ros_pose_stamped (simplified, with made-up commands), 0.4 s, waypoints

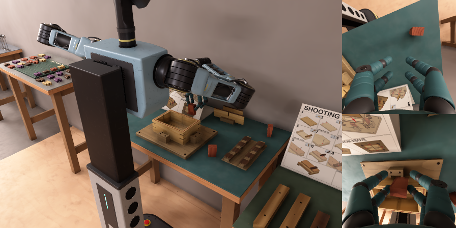R 422 -30 136, -5 16 -99, -7 -99 -16, 43, tips 19 -30 131, 19 30 131, -19 25 133, -19 -24 133. L 263 418 149, -1 0 -100, 33 94 0, 26, tips 19 21 131, 19 -21 131, -19 -21 131, -19 21 131. Base. Camera -585 -770 781, 65 58 -49, 65 -76 -4
right_pose: {position: {x: 0.4225, y: -0.0305, z: 0.1355}, orientation: {x: -0.996, y: 0.034, z: 0.027, w: 0.080}}
right_gripper: {position: 0.0435}
right_thumb: {thumb_x: 0.0186, thumb_y: -0.0300, thumb_z: 0.1312}
right_index: {index_x: 0.0186, index_y: 0.0297, index_z: 0.1311}
right_middle: {middle_x: -0.0186, middle_y: 0.0253, middle_z: 0.1329}
right_ring: {ring_x: -0.0186, ring_y: -0.0238, ring_z: 0.1330}
left_pose: {position: {x: 0.2627, y: 0.4182, z: 0.1492}, orientation: {x: -0.169, y: -0.986, z: 0.000, w: 0.003}}
left_gripper: {position: 0.0262}
left_thumb: {thumb_x: 0.0186, thumb_y: 0.0210, thumb_z: 0.1310}
left_index: {index_x: 0.0186, index_y: -0.0214, index_z: 0.1312}
left_middle: {middle_x: -0.0186, middle_y: -0.0208, middle_z: 0.1310}
left_ring: {ring_x: -0.0186, ring_y: 0.0213, ring_z: 0.1310}
base: {forward: 0.0000, left: 0.0000, turn_left: 0.000}

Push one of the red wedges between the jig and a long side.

right_pose: {position: {x: 0.4058, y: 0.0004, z: 0.1084}, orientation: {x: -0.998, y: 0.002, z: 0.035, w: 0.053}}
right_index: {index_x: 0.0186, index_y: 0.0298, index_z: 0.1310}
right_middle: {middle_x: -0.0186, middle_y: 0.0155, middle_z: 0.1309}
right_ring: {ring_x: -0.0186, ring_y: -0.0154, ring_z: 0.1312}
left_pose: {position: {x: 0.2624, y: 0.4177, z: 0.1500}, orientation: {x: -0.162, y: -0.987, z: 0.000, w: -0.001}}
left_gripper: {position: 0.0268}
left_thumb: {thumb_x: 0.0186, thumb_y: 0.0218, thumb_z: 0.1310}
left_index: {index_x: 0.0186, index_y: -0.0213, index_z: 0.1314}
left_middle: {middle_x: -0.0186, middle_y: -0.0209, middle_z: 0.1310}
left_ring: {ring_x: -0.0186, ring_y: 0.0213, ring_z: 0.1312}
base: {forward: 0.0000, left: -0.0009, turn_left: 0.000}
